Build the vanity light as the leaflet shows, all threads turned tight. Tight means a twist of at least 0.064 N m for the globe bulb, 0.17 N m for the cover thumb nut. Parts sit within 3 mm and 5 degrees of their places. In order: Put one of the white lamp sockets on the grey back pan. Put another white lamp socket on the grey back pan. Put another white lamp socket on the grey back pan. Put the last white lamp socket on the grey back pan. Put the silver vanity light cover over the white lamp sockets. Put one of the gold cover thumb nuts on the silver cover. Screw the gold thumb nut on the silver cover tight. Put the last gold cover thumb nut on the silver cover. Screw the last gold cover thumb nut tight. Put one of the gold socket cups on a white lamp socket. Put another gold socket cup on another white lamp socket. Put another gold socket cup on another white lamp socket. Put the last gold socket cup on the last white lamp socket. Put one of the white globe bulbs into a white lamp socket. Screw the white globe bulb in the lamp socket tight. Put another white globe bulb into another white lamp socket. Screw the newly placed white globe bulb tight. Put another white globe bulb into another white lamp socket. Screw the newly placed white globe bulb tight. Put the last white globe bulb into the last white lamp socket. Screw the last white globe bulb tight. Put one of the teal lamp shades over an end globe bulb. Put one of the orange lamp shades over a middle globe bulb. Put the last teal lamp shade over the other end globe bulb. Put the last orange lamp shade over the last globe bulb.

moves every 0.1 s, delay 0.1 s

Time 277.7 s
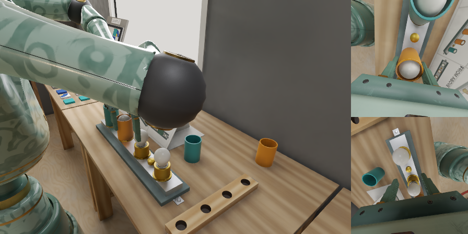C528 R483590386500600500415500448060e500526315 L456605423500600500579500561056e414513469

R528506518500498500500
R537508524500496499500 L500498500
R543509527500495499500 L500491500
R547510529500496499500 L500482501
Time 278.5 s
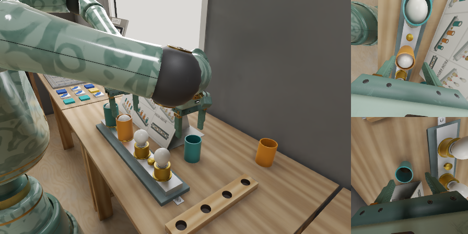C528 R514598406499600500421499439080e500528335 L458592428500600500579500561070e412505472

R505507503 L514496547
R501502501 L513499542
L510500531
L506501519
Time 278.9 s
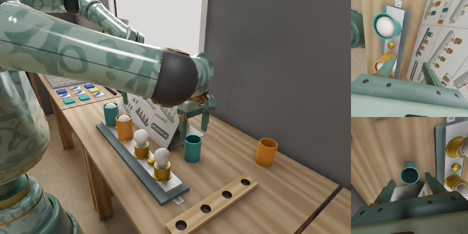C528 R516600407500600500421500439080e499529338 L463590447499600500579501561070e406505479

L502501509
hold
L500499500
hold
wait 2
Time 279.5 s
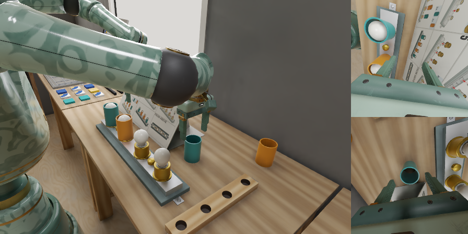C528 R516600407500600500421500439080e499529338 L465590451500600500579500561070e405507480

L499499499
L499499498
hold
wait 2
R499507500
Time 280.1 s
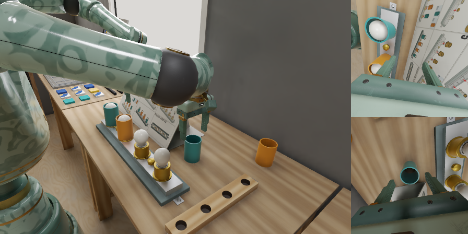C528 R516600407500600500421500439080e499529338 L464590450500600500579500561070e405506480

R499516500
R499523500
R499526500
R499523500
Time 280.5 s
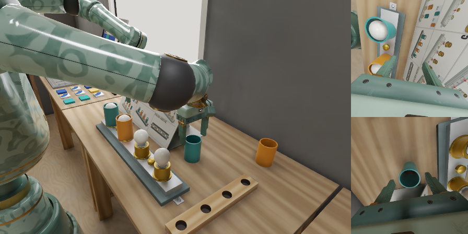C528 R516607407500600500421500439080e498533339 L464590450500600500579500561070e405506480

R499516500
R500508499
hold
hold
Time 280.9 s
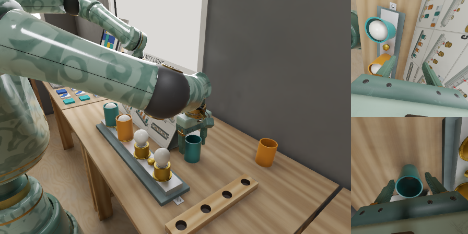C528 R516614407500600500421500439080e496537341 L464590450500600500579500561070e405506480

R499499500500500500474
hold
hold
hold
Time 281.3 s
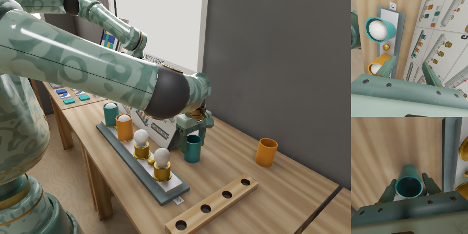C528 R516614407500600500421500439056e496537340 L464590450500600500579500561070e405506480

R500498500500500500495
R500491500
R499481499
R494470492
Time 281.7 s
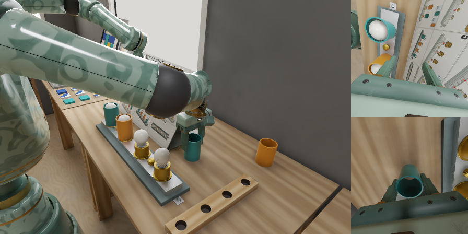C528 R516612407500600500421500439057e497536340 L464590450500600500579500561070e405506480

R488461485
R482458478
R478457473
R477457471
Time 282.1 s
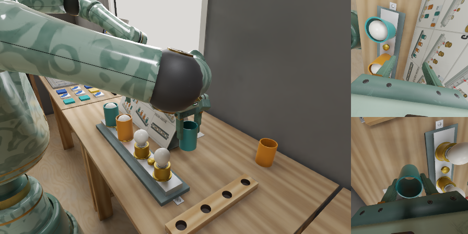C528 R510595400501600501421501439056e500528330 L464590450500600500579500561070e405506480

R477457471
R479461473
R481466476
R486480482
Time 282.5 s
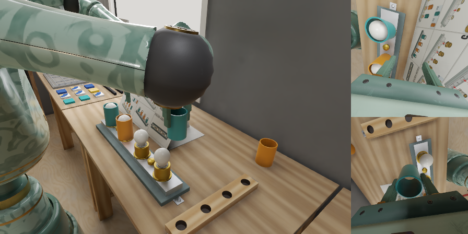C528 R501578388501600500421501439056e502519316 L464590450500600500579500561070e405506480

R491493488
R495499494
hold
hold
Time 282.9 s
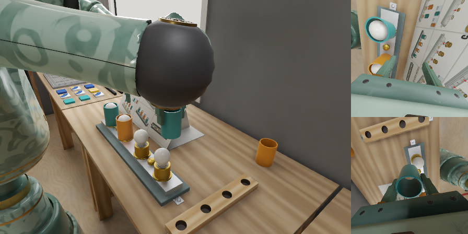C528 R498574383500600500421500439056e501516310 L464590450500600500579500561070e405506480

hold
R495504494
R491510488
R488516483500500501500
R487520482
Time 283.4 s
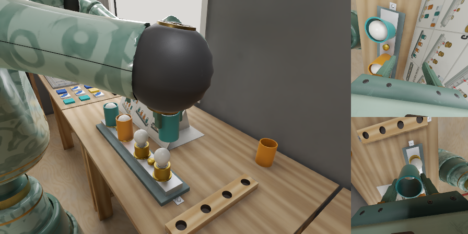C528 R496577381500600500421500438056e500517308 L464590450500600500579500561070e405506480

R491525488
R496528495
R499526499e499508502
R499521500
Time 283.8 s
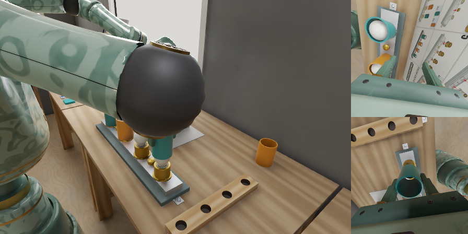C528 R493587375499600500421499438056e498522304 L464590450500600500579500561070e405506480

R499517500
R499515500
R500515500
R500517500
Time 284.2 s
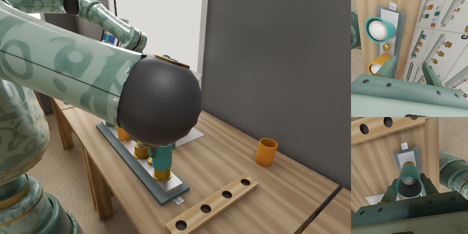C528 R492596376499600500421499439056e498525305 L464590450500600500579500561070e405506480

R500517500
R499515500
R499509500
hold
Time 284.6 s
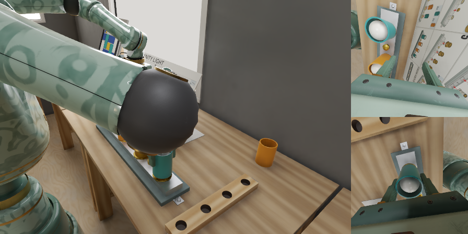C528 R493603376499600500421499439056e497528306 L464590450500600500579500561070e405506480

hold
hold
R500499500500500500514
hold
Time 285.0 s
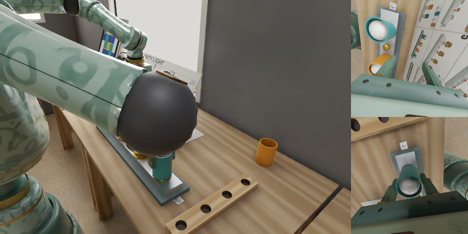C528 R492604376499600500421499439061e497529306 L464590450500600500579500561070e405506480

hold
hold
R499495500500499500500
R499486500500498500500
R503475498500496500500
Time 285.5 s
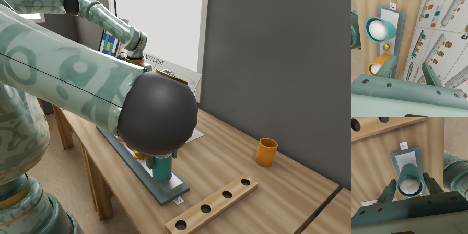C528 R492603376499600500421499438070e497528306 L464590450500600500579500561070e405506480

R508464496500493500500
R518465493500491500500
R530476488500491500500
R533487487500493500509
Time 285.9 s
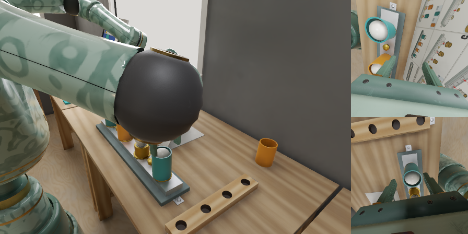C528 R497590374499600500428500431070e498522303 L464590450500600500579500561070e405506480

R525494490500495500500
R514497494
R505499497499499499500
hold
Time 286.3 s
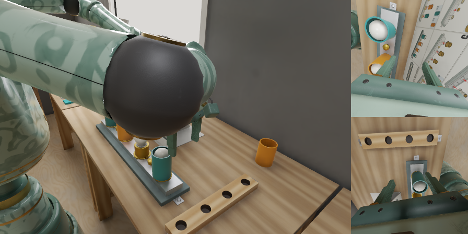C528 R508587370499600500434499425079e497518299 L464590450500600500579500561070e405506480

R499500500500500500500
hold
hold
hold
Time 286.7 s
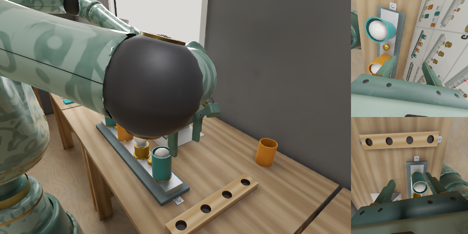C528 R508587370499600500434499425079e497518299 L464590450500600500579500561070e405506480

B500498503
B499492511
B499483523
B498474535
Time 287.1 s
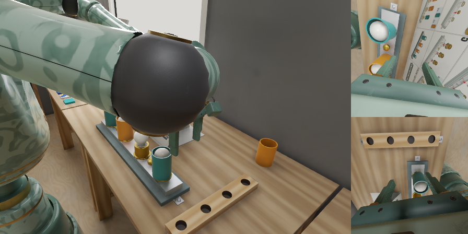C528 R509587371499600500436499424079e499518300 L464590450500600500578500563070e404506479

B498466545
B498461553
B498457560
B498453564
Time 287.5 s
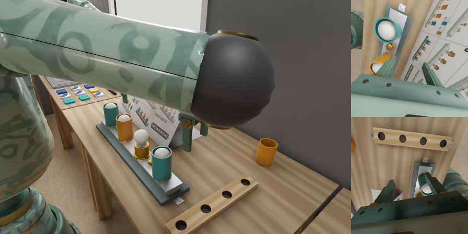C528 R516587377499600500447499415079e515518305 L460590449500600500568500574070e398506470

B498452565
B498452565
B498455560
B498460554
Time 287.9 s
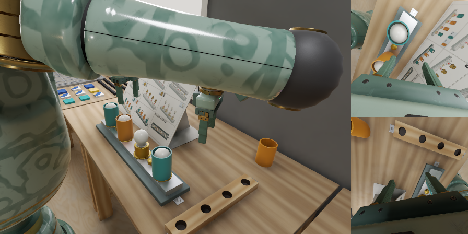C528 R525587388499600500465499406079e537518317 L455590447500600500552500585070e390506456

B498465548
B499472538
B499480527
B499489515
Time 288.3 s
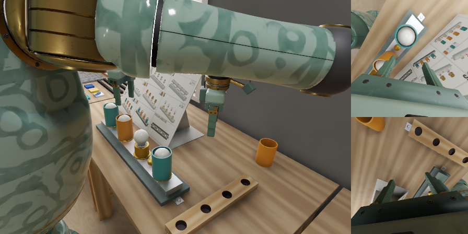C528 R529587396499600500478499402079e552518328 L453590445500600500540500592070e386506444

hold
hold
hold
hold
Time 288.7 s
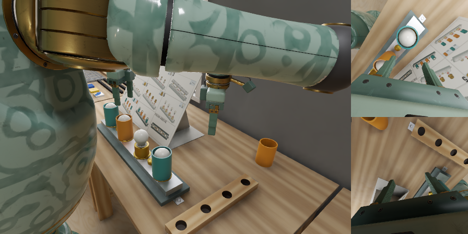C528 R529587397499600500479499402079e555518330 L452590445500600500539500592070e386506442

hold
hold
hold
R511502501500498500500
R525505503500495500500
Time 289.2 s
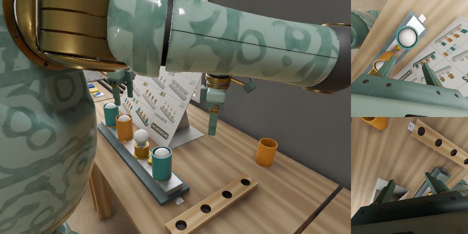C528 R529587397499600500479499402079e555518330 L452590445500600500539500592070e386506442

R541508505500492500500
R553510507500489499500
R561512509500487499500
R564512509501487499500
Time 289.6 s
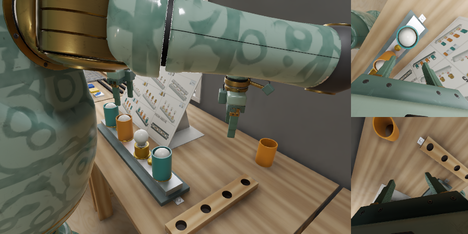C528 R546590399499600499491499400079e555518330 L452590445500600500539500592070e386506442

R562512508501487499500
R555513507500488499500
R539514505500492499500
R522513503501496499500
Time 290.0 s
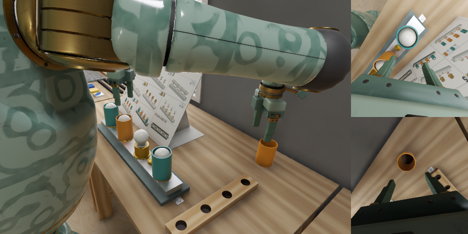C528 R572596404499600499510499400079e553521337 L452590445500600500539500592070e386506442

R509507502
hold
R500500500
hold
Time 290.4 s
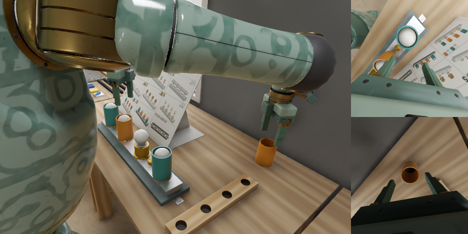C528 R578600405499600500513500401079e552523340 L452590445500600500539500592070e386506442

R499501499
R499508499
R499516499
R499524500
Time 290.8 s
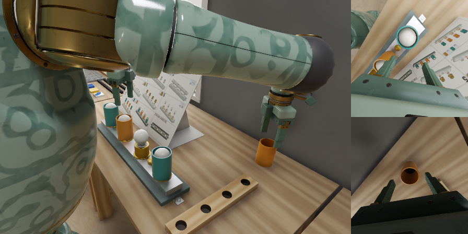C528 R578602405500600500513500401079e552523341 L452590445500600500539500592070e386506442

R500527500
R500524499500499499500
R500517499500499499474
R499508500
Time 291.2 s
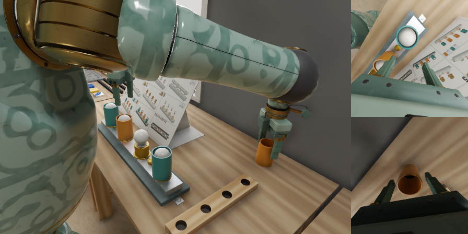C528 R578613404500600500514500401079e549529344 L452590445500600500539500592070e386506442

hold
R499499500500500500496
R500498499
R499489499
R495478499
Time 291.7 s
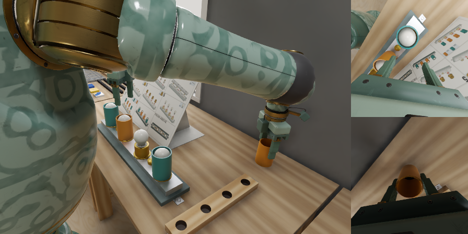C528 R578614404500600500514500401056e549530344 L452590445500600500539500592070e386506442

R478471497500498500500
R459470495500496500500
R447471493500495501500
R441474492499495501500
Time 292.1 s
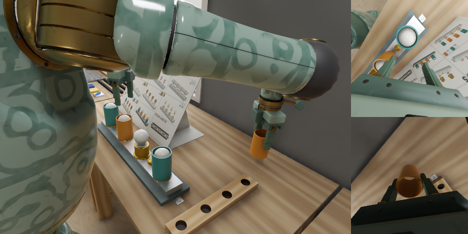C528 R569603403501600500517500401056e553524336 L452590445500600500539500592070e386506442

R438476492499495501500
R439476493500494501500
R438476493500494501500
R439476492499494501500e500493507
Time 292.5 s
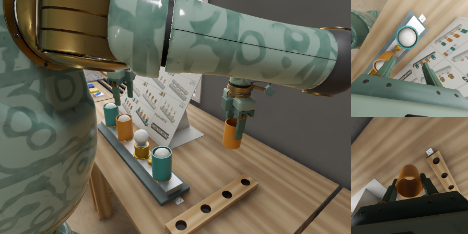C528 R543592400501600500525500403056e555519330 L452590445500600500539500592070e386506442

R439477492499494501500e499493513
R438477492499494501500e498495518
R437479492500494501500e495498525
R437480493500494501500
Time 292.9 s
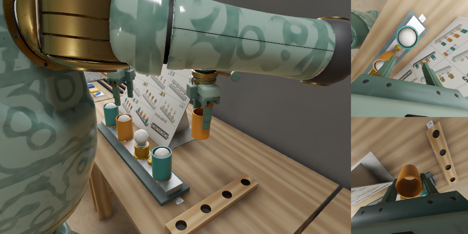C528 R517582396501600500533500406056e554517334 L452590445500600500539500592070e386507442

R436482493499494501500
R436485492499494501500
R439489492500495501500
R444492493500495501500
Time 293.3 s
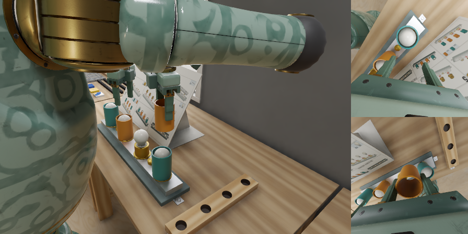C528 R490575392501600500542500409056e549517350 L452590445500600500539500592070e386506442

R459499495500496501500
R476506497
R490505498
R497501499
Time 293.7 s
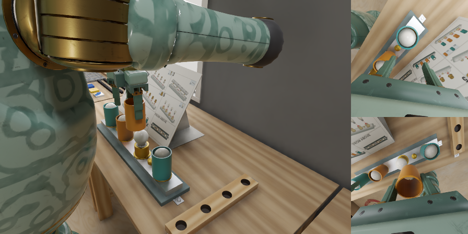C528 R472574389500600500546500411056e541520365 L452590445500600500539500592070e386506442

hold
hold
R502505507
R505510515500500499500
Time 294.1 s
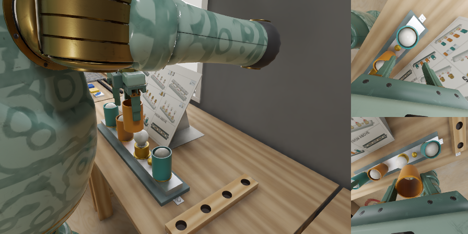C528 R472574389500600500546500411056e540520365 L452590445500600500539500592070e386506442

R507516520500500498500
R507520521500500498500
R505525514
R502528504
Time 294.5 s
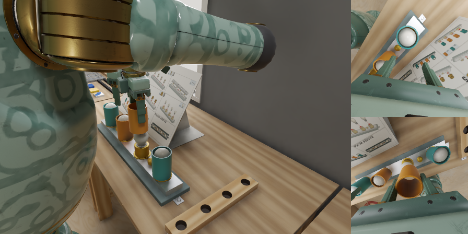C528 R474581397502600499546499411056e539523366 L452590445500600500539500592070e386506442

R501526500
R500522499
R500517499
R500515499
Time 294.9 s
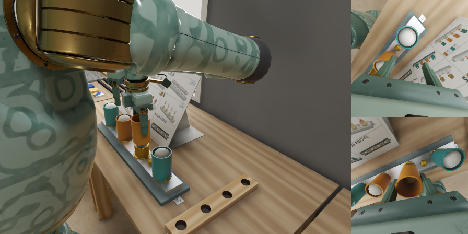C528 R475593398502600500546499411056e538529365 L452590445500600500539500592070e386506442

R500516499
R500519499500500500505
R500518500
R500515499
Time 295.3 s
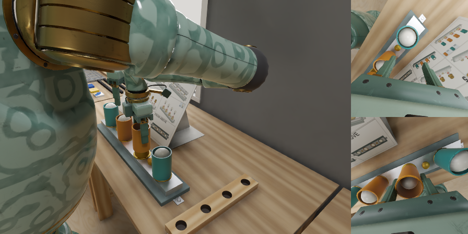C528 R475600398502600500546499411056e537533364 L452590445500600500539500592070e386506442

R500508499
hold
R500499500
hold
R500500500500500500514 L500498499
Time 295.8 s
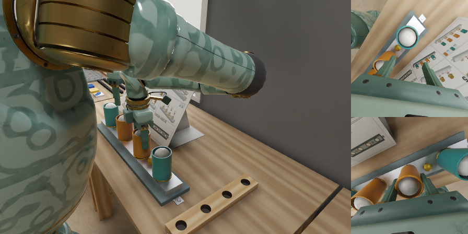C528 R475604398502600500546499411056e536535364 L452590445500600500539500592070e386506442

L498490494
L496480488
R500499499 L494466481
R500497499 L492455475
